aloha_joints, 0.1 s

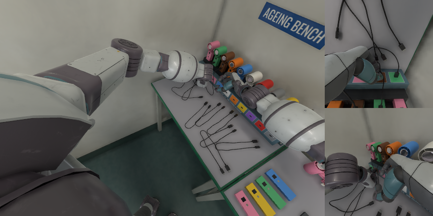R joints 67 30 -80 84 37 -21 82, 783 88 135, 4 71 -70, 99 6 13, 20, tips 24 30 133, 25 87 135, 8 54 92. L joints 77 28 -98 66 37 -42 -103, 918 200 47, 96 11 -25, 23 12 96, 0, tips 22 -47 153, 25 -68 155, 9 -56 79. Torso joints 554. Base. Camera 108 39 743, 47 31 -82, 54 -84 0
[1.343, 0.496, -1.703, 1.158, 0.654, -0.740, -1.801, 0.00, 0.022, -0.047, 0.153, 0.025, -0.068, 0.155, 0.009, -0.056, 0.079, 1.170, 0.527, -1.401, 1.465, 0.654, -0.361, 1.428, 0.17, 0.024, 0.030, 0.133, 0.025, 0.087, 0.135, 0.008, 0.054, 0.092, 0.554, 0.000, 0.000, 0.000]

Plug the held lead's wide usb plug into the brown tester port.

[1.344, 0.494, -1.703, 1.156, 0.658, -0.741, -1.804, 0.00, 0.024, -0.071, 0.143, 0.029, -0.045, 0.144, 0.009, -0.055, 0.080, 1.171, 0.528, -1.401, 1.466, 0.654, -0.361, 1.428, 0.18, 0.024, 0.029, 0.133, 0.025, 0.087, 0.135, 0.009, 0.054, 0.093, 0.554, 0.000, 0.000, 0.000]
